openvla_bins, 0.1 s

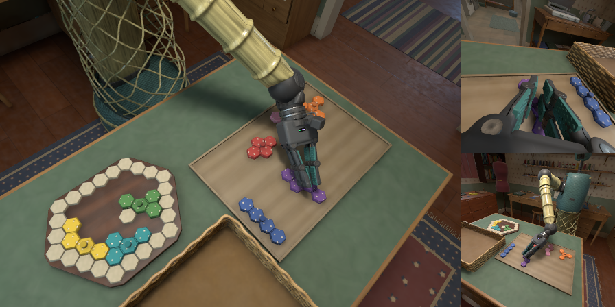R 186 60 710, 23 97 2, -95 23 -22, 13. Camera 676, 7 -52 -85

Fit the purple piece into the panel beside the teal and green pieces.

129 124 122 128 128 128 19
